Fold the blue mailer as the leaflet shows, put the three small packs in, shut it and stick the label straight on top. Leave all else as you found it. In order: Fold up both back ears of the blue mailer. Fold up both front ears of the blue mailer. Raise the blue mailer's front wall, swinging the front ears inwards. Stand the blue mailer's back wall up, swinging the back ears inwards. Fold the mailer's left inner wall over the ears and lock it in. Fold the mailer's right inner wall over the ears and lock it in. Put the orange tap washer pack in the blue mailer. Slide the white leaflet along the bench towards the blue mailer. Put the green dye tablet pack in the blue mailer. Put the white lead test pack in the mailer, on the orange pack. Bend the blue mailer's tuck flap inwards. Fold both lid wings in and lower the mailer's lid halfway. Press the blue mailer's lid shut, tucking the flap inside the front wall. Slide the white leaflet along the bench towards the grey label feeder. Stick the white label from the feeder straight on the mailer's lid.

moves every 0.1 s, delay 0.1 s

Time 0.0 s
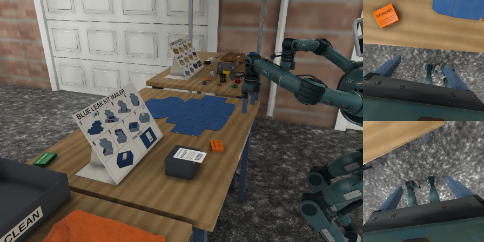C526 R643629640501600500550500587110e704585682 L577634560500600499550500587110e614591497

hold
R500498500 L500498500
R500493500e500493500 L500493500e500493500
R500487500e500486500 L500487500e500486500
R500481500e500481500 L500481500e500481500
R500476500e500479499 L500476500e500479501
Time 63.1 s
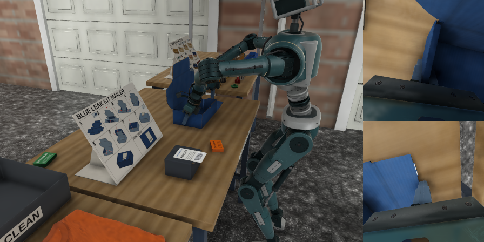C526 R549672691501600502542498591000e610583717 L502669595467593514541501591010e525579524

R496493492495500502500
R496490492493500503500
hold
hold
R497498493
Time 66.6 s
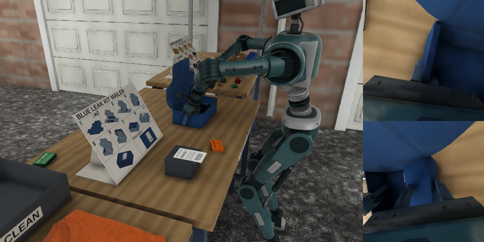C526 R524654647455589491531525592053e595583707 L502669595467593514541501591010e525579523

R501524499506503496500e487504487
R501524498507503495490e485505484
R501524499509504494494e483509480
R501523498510505494490e483509479
R501516499506503497490e489504486
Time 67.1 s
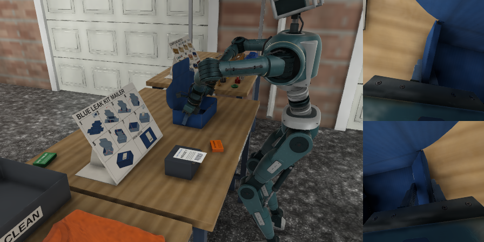C526 R525664649464592512540504592037e587585699 L502669595467593514541501591010e525578523

R502509501501501499490e498503497
R502505500499500499490
R502504501499500499490
R502504500499500500490
R502504501499500500490
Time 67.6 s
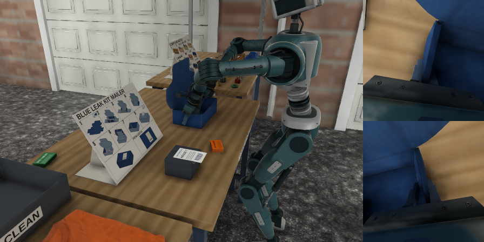C526 R526666650466592516542500591020e585586697 L502669595467593514541501591010e525578523

R501504500499500499491
R501504499500500499491
R501504498500499499493
R500503497500499499494
R500503497499500499494
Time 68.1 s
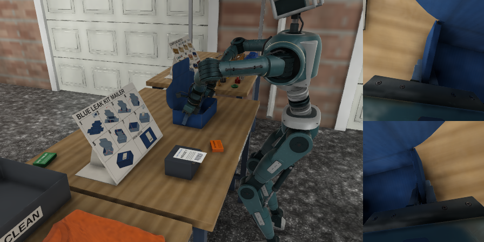C526 R526666651466592516542500591011e586586698 L502669595467593514541501591010e525578523

R500503497499500499494
R500503496500500499495
R500503496500500500495
hold
hold
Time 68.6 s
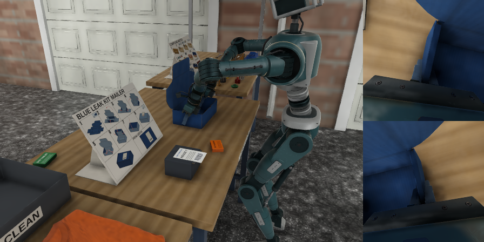C526 R526666652466593516542500591008e586586698 L502669595467593514541501591010e525578523

hold
hold
hold
hold
R500508498499500500507
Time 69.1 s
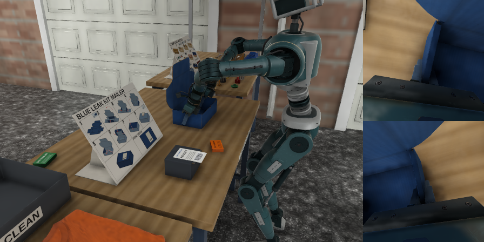C526 R526666652466593516542500591008e586586698 L502669595467593514541501591010e525578523

R501513501
R501516503
R502519503
R503519503
R504519504
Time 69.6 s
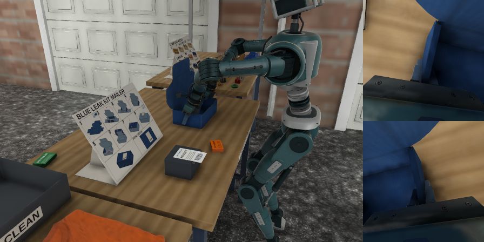C526 R526668652465592516542500591009e587587698 L502669595467593514541501591010e525578523

R505521505
R505523506
R505523506
hold
R504520506500500500507
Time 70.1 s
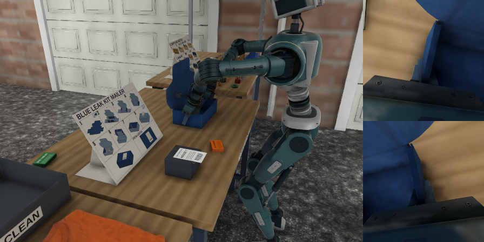C526 R527669652466593515542500591009e587588698 L502669595467593514541501591010e525579524

hold
hold
hold
hold
R501511502 L499502502
R499505501 L499500504
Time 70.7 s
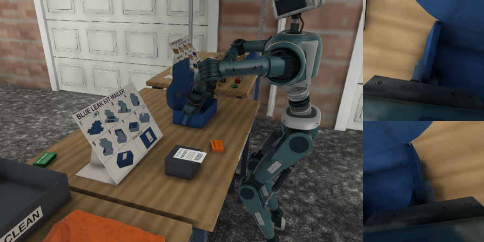C526 R527669652466593515542500591009e587588698 L502669595467593514541501591010e525579524

R506503507e504497505 L506499511
R514503516 L515499520
R520503522 L521500525
R521503523 L522500526
R521504522 L522500525
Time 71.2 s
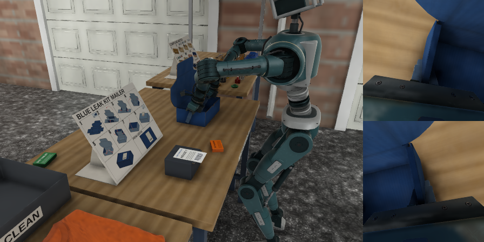C526 R533669659466593515542500591009e591586703 L508669602467593514542501591010e524580528

R521504522 L522500525
R521504522e521495517 L522500525
R521504522e522496516 L522500525
R521504522e525499516 L522500525
R521504522e526500515 L522500526
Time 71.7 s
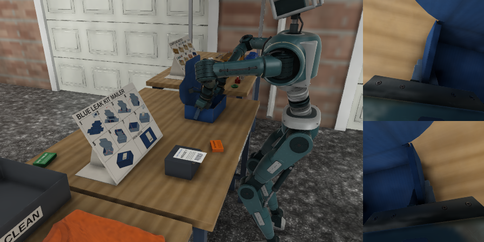C526 R544669670467593515542500591009e603584713 L519669613467593514541501591010e523583539

R521504522e525499513 L522500525
R521504522 L523500525
R521504522 L522500525e503506526
R520504521 L521500524e504504527
R512504513 L514500516
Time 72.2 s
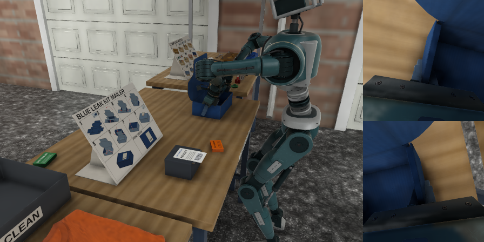C526 R555669681467593515542500591009e618582720 L530669625467593514541501591010e524585552

hold
hold
R500504500
R500504500500500501510 L501500503502501501510
R500504500500500501503 L501500503502501501503
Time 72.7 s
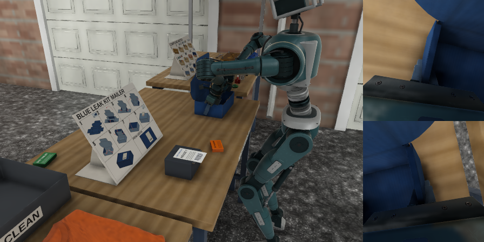C526 R558669684467593515542500591009e622582722 L532669627467593514541501591010e525586556

R500504500501500501511 L501501502501501501511
hold
hold
hold
R501500500500501501505 L500498500500500501505
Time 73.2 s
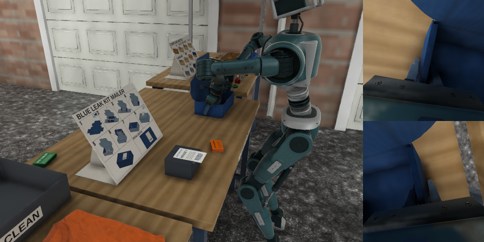C526 R557669683466593515541500591023e622582722 L533668628466593516542500591024e525586556

R505480499 L504477498
R509456497501500501504 L508453497500500500504
R510442496e520474504 L509441495e497465492
R512442496500500499500e519473503 L509446491500499499511e499465489
R516448498499500496500 L505470473499496495500
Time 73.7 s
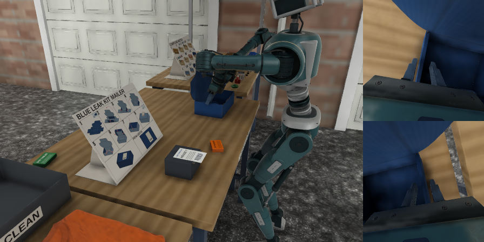C526 R561650682466593515541500591032e629575723 L536649626466593516542500591037e524576553

R521452498497499492500 L501492452498493490513
R524454498496499490500 L498504440497491487500
R524454498496499490500 L498506439497491486513e507501436
R524455498496499490500 L499506441497491486500e513502438
R525455498496499490500e513485498 L499505441497491487513e520503438
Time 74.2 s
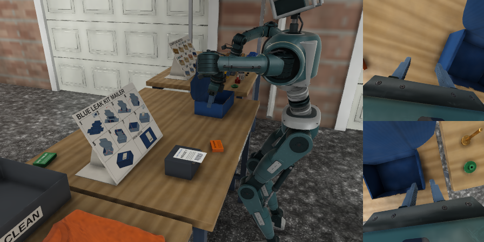C526 R572624681479597509540500592032e640566724 L536645599484598509529496596066e525572528

R525455498496499490500 L499505440497491487500e524503441
R524453498496499490500 L499505439497491486512
R524454498496499489500 L499506441497491486500
R523457499496499490500 L498505440497490487512
R514472499497500494500 L499504441497491487500
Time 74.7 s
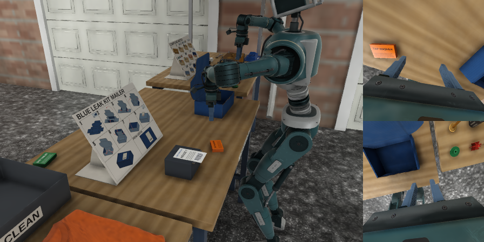C526 R585600680496600502539500592032e646558723 L535648567508600503511496599091e538574496

R505490499499500497500 L499504441497491487513
R500499500 L498504441497491487500
L499503445497492488500
L500502465498495492500
hold
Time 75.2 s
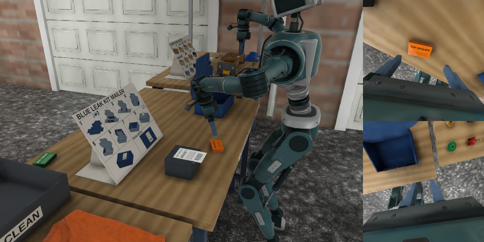C526 R588595679500600500538500592032e646556723 L535649537530595502495499600108e558577477

hold
hold
L500500500
hold
L500499500
hold
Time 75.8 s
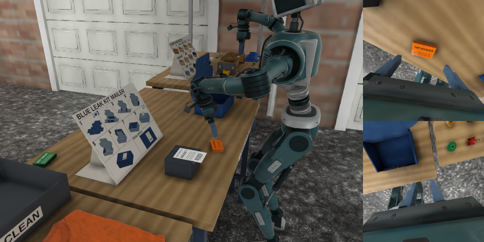C526 R587595679500600500538500592032e646556723 L535649536531595502494500600108e559577476

hold
hold
L503513499
L506526499500501500500
L508531499
L507529500
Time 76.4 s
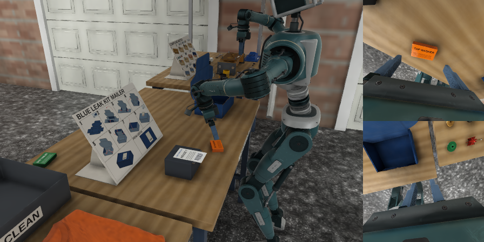C526 R588595679500600500538500592032e646556723 L536654536531595501495500600108e559578477

L505526500
L503521500
L503519500
L503517500
L501511500
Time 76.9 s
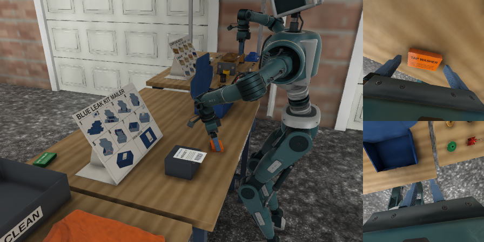C526 R587595679500600500538500592032e646556723 L538667536531595501495500600108e556580479

L500503500
L500500500500501500500
L500499500500501500497
L500500500
hold
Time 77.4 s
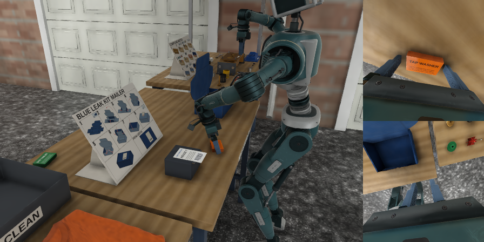C526 R587595679500600500538500592032e646556723 L539670536531595501496500600107e555581479

L501500500500500500497
hold
L500500500500500500497
hold
L500500500500500500497
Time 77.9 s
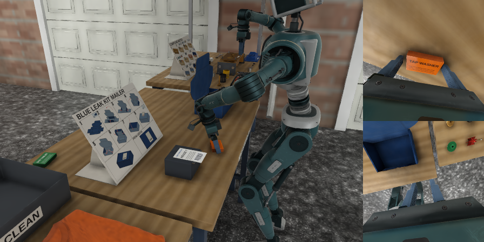C526 R587595679500600500538500592032e646556723 L539670536531595501496500600099e555581479

hold
L500500500500500500497
hold
L500500500500500500497
hold
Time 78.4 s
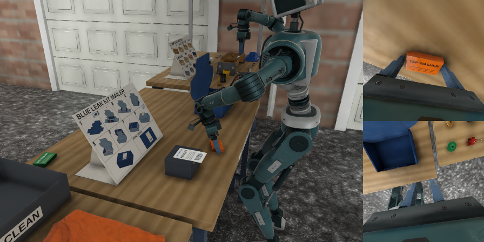C526 R587595679500600500538500592032e646556723 L539670536531595501496500600093e555581479

L500500500500500500497
hold
L500500500500500500497
hold
L500500500500500500497
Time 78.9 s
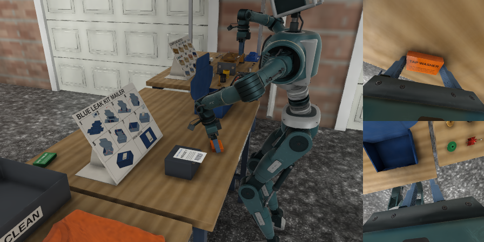C526 R587595679500600500538500592032e646556723 L539670536531595501496500600084e555581479

hold
L500500500500500500497
hold
hold
L500500500500500500497
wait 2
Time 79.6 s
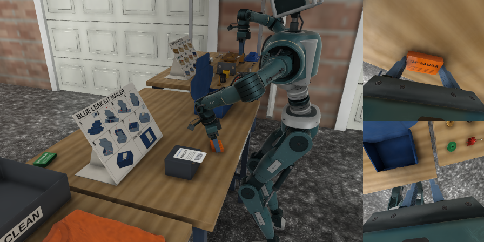C526 R587595679500600500538500592032e646556723 L539670536531595501496500600079e555581479

hold
L500484500
L500467501
L500456506501503501500
L501455515501508501500
L501463531502517503500
